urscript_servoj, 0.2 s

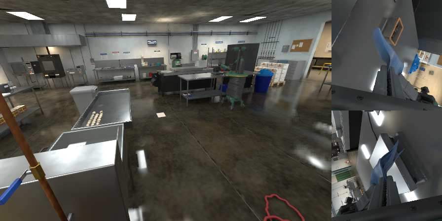R joints 21 17 16 111 69 54 -26, 546 -44 208, 36 77 -53, -23 -48 -85, 4. L joints 66 64 94 111 -32 33 -130, 546 44 207, 36 -77 -53, 22 -48 85, 4. Torso joints 615. Base. Camera -3481 2811 759, 90 -19 -39, -22 -98 -4
servoj([0.3591, 0.3047, 0.2786, 1.9409, 1.2038, 0.9357, -0.4541]) # right
rq_move(245) # right
servoj([1.1583, 1.1248, 1.6480, 1.9373, -0.5558, 0.5742, -2.2685]) # left
rq_move(245) # left
set_torso([0.615])
set_base([0.000, 0.000, 0.0000])

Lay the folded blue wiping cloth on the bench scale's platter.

servoj([0.3599, 0.2996, 0.2791, 1.9459, 1.2058, 0.9352, -0.4576]) # right
rq_move(255) # right
servoj([1.1624, 1.1225, 1.6503, 1.9417, -0.5549, 0.5726, -2.2660]) # left
rq_move(255) # left
set_base([0.008, -0.004, 0.0103])
